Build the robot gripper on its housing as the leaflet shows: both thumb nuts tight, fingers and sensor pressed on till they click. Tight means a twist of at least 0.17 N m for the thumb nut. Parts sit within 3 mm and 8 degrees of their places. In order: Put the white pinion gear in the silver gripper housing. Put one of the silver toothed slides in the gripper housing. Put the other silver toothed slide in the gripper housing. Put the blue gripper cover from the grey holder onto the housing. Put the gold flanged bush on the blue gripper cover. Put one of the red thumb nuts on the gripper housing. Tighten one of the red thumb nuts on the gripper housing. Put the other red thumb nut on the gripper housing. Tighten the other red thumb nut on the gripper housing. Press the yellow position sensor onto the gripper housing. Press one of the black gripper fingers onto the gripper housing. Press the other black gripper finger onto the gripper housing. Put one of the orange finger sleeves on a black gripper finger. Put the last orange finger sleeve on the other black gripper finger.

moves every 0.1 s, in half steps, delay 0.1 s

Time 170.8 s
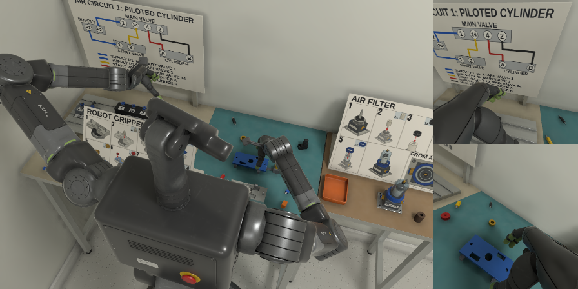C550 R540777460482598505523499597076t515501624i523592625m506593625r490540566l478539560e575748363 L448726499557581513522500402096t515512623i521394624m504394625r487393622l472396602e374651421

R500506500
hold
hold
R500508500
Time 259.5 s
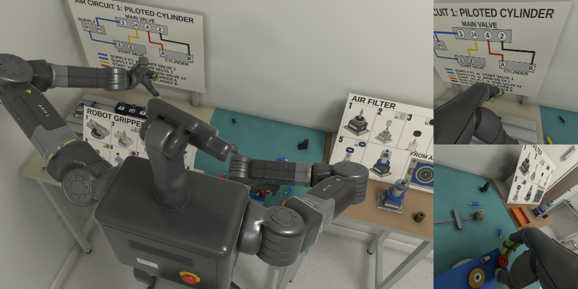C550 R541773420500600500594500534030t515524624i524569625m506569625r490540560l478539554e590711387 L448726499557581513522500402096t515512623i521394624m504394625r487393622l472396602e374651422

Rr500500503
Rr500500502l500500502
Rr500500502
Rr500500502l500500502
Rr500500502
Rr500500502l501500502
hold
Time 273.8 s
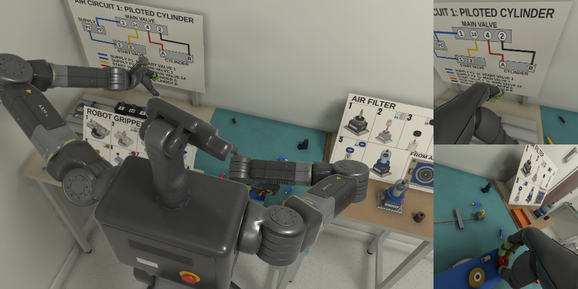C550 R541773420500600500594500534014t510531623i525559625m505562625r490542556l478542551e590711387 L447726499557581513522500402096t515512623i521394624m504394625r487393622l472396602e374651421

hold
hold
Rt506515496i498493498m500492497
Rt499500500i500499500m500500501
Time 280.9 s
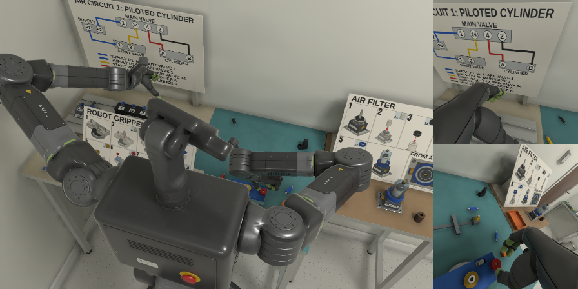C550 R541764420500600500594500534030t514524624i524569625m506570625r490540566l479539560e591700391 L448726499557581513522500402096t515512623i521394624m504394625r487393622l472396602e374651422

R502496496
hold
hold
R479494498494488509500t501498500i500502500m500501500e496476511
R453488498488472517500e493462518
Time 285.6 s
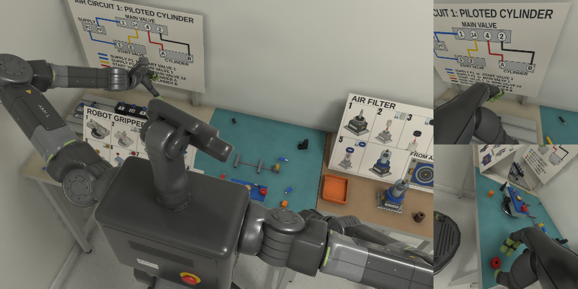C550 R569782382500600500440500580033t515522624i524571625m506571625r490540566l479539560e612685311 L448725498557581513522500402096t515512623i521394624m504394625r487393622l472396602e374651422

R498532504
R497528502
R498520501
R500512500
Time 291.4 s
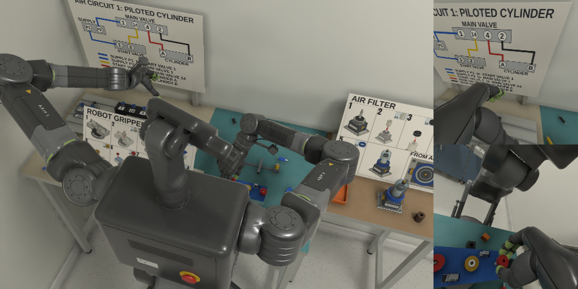C550 R514769428499600500429499429017t516530624i524561626m507562626r490543556l478542551e584702397 L448726499557581513522500402096t515512623i521394624m504394625r487393622l472396602e374651421

hold
hold
R503502498
R503504498500498500500
R503506498
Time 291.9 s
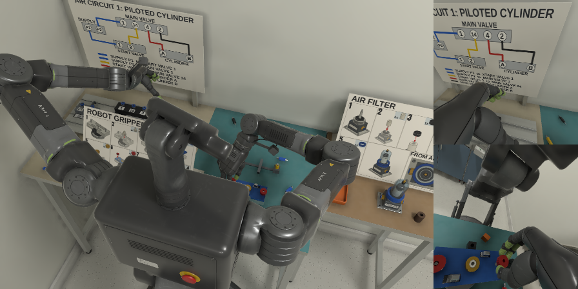C550 R515769428499600500429499429017t516530624i524561626m507562626r490543556l478542551e584703397 L448726499557581513522500402096t515512623i521394624m504394625r487393622l472396602e374651421

R500508497
R500510497
R500510497
R502508499
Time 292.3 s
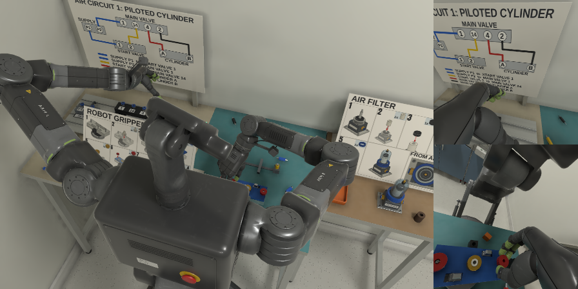C550 R515771428499600500430499428017t516530624i524561626m507562626r490543556l478542551e583704397 L448726499557581513522500402096t515512623i521394624m504394625r487393622l472396602e374651421

R502506499
hold
hold
R500498497500528500500m499493497e518494487
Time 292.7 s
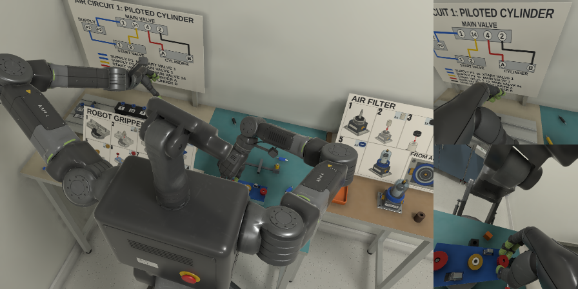C550 R515772428499600500430499429017t516530624i524561626m507562626r490543556l478542551e583704397 L448726499557581513522500402096t515512623i521394624m504394625r487393622l472396602e374651421

R500498497500558500500
R502500496501588502500
R502500499501602502500e560492437
R502498499501598502500
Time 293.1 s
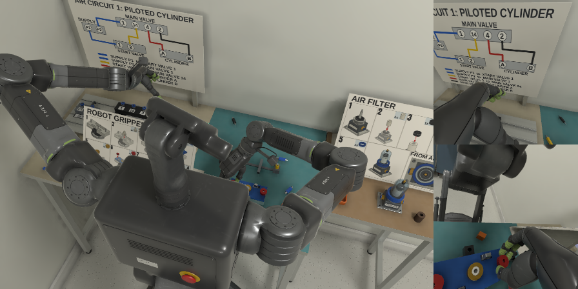C550 R515772428499600501403499475017t515530624i524561626m506561625r490543556l478542551e593703388 L448726499557581513522500402096t515512623i521394624m504394625r487393622l472396602e374651421

R502498499500584500500e536466465
R502500499500576500500
R502500499501568502500e518462487
R500498497501564502500
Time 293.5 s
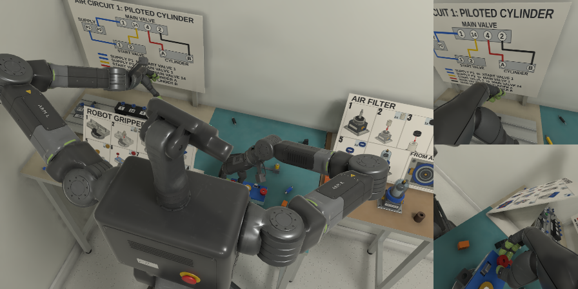C550 R515772428499600501403499524017t516530624i524561626m506561625r490543556l478542551e599697382 L448726499557581513522500402096t515512623i521394624m504394625r487393622l472396602e374651421

R500498497500562500500
R500500497500566500500
R499500498500578500500
R500500500500588500500
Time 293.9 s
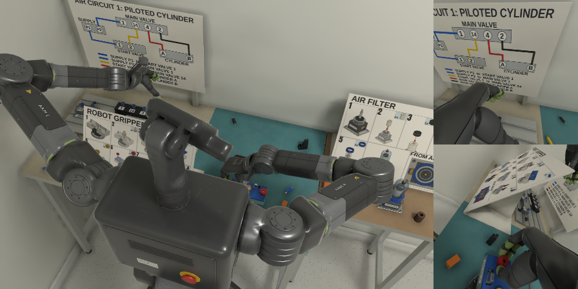C550 R515772428500600501424499564017t515530624i524561625m506561625r490543556l478542551e601704377 L448726499557581513522500402096t515512623i521394624m504394625r487393622l472396602e374651421

R500498500502600499500
R500498500502610499500
R501498502502616499500e430584533
R503498500500616500500
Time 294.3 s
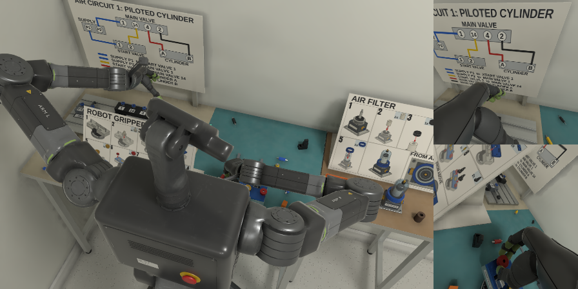C550 R515772428500600501484499599017t515529624i524561625m506561625r490543556l478542551e592721378 L448725498557581513522500402096t515512623i521394624m504394625r487393622l472396602e374651421

R503498500500604497500
R502498499500588497500e419554535
R502498499499556498500
R502498499499526498500
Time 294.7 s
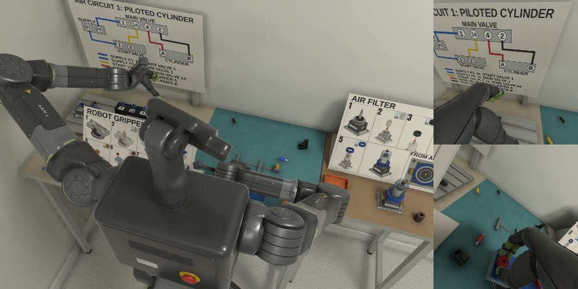C550 R515772428501600502549498587017t515529624i524561625m506561625r490543556l478542551e577732384 L447726499557581513522500402096t515512623i521394624m504394625r487393622l472396602e374651422

hold
hold
hold
R502498499498500501500t501507498i500497499m500497498
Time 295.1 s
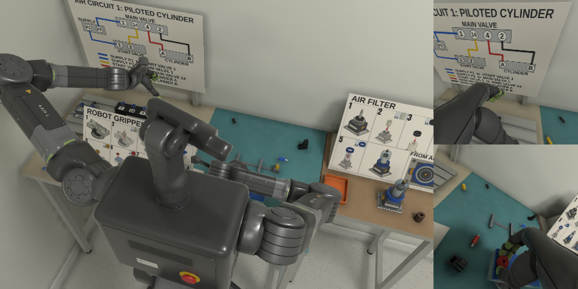C550 R515772428501600501554499584017t515529624i524561625m506561625r490543556l478542551e576733384 L448726499557581513522500402096t515512623i521394624m504394625r487393622l472396602e374651422

R502496496500500503500t500502500i500499500m500499500
R502494496500500503500t500499500i500501500m500501500
R502492496498494501500t500499500i500502500m500501500
R500488497500472500500t500498500i500502500m500502500
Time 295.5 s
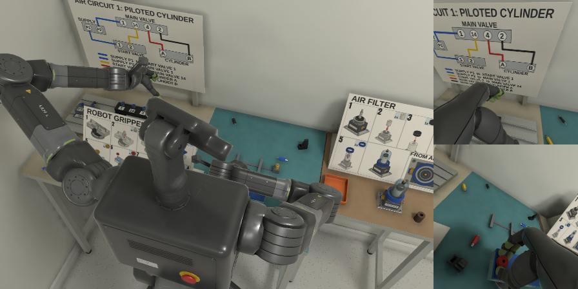C550 R515772428500600500553500585020t515527624i524562626m506563625r490543556l478542551e577732384 L448726499557581513522500402096t515512623i521394624m504394625r487393622l472396602e374651422

R502486499500446500500t500497500i500502500m500502500
R503488498500416500500t500496500i500504500m500504500e575442474
R502490496500396500500t500498500i500505500m500505500r500499501l500499501e585428464
R502494496500388500500r500499502l501498503e583422458
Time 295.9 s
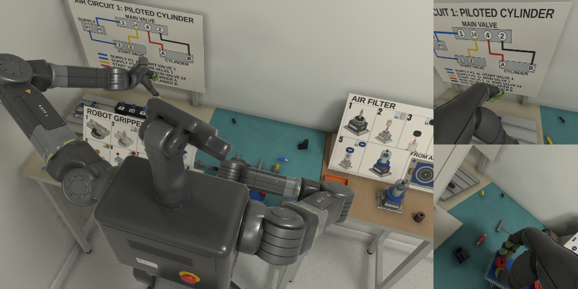C550 R515770428501600500513500599026t515524624i524565626m506566625r490543556l478541551e590722380 L448726499557581513522500402096t515512623i521394624m504394625r487393622l472396602e374651422

R500496497500386503500t500501500r500498506l501498505
R500498497500390503500r500499504l500499503
R500498497500398503500r500499507l500500502e531414504
R502498499500408503500r500499505l500500502e515408526
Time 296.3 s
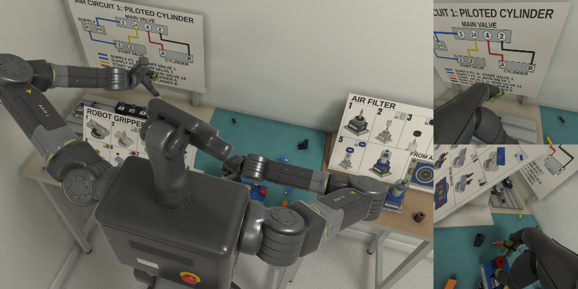C550 R515770428501600500439501579029t515525624i524568626m506569626r490541561l478539555e601706376 L448726499557581513522500402096t515512623i521394624m504394625r487393622l472396602e374651422

R503496500500422503500r500499503
R503496500501432502500r500500501
R502498499501432502500r500500501l500500502
R502498499500428500500e481516522
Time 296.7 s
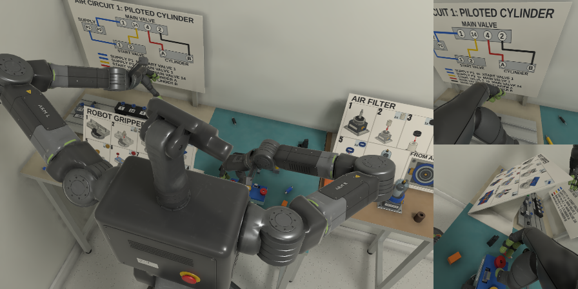C550 R515769428501600500407500536029t515525624i524568626m506569626r490540565l478539557e600694383 L448726499557581513522500402096t515512623i521394624m504394625r487393622l472396602e374651421

R499498498500424500500e478546517
R499498496498416501500l501500501
R499500496500404500500
R500504497500396500500
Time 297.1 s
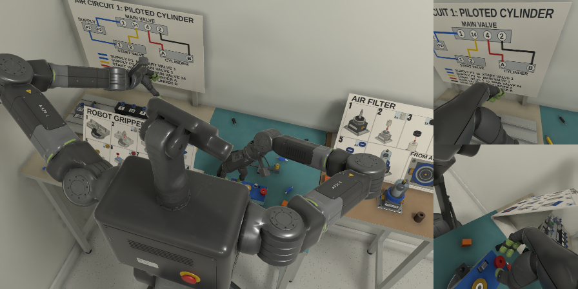C550 R515769428500600500402500482029t515525624i524568626m506569626r490540566l479539559e593702388 L448726499557581513522500402096t515512623i521394624m504394625r487393622l472396602e374651422

R499510498500406500500e438508561
R499514498500430500500
R502510499502462499500
R505506496t500503500i500495500m501496500
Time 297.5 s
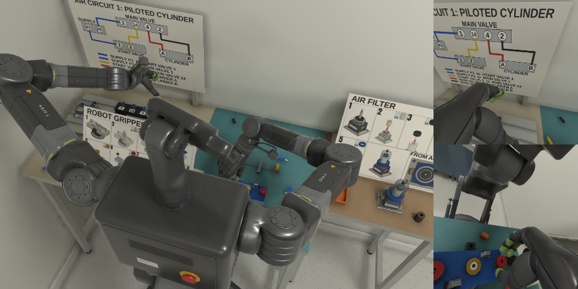C550 R514772428499600500429500429029t515525624i524568626m506569626r490540566l479539559e583704397 L447726499557581513522500402096t515512623i521394624m504394625r487393622l472396602e374651421

Rt500505500i500494500m501494500
R502500496500500500500i500494500
Rt500504500i500493499m500494499
Rt500499500i499493499m500499499
